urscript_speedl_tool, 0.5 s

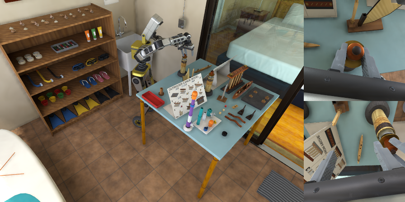R 388 967 1775, 24 96 13, -74 10 66, 74. L 368 1041 1884, 26 77 -58, -91 0 -42, 28. Base. Camera 2211, 0 68 74, 100 0 0

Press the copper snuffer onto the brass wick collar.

speedl(in_tool([0.000, 0.000, 0.000, 0.00, 0.00, 0.00]), a=5) # right
rq_move(84) # right
speedl(in_tool([0.005, 0.000, -0.005, 0.00, 0.00, 0.00]), a=5) # left
rq_move(255) # left
set_base([0.000, 0.000, 0.000])
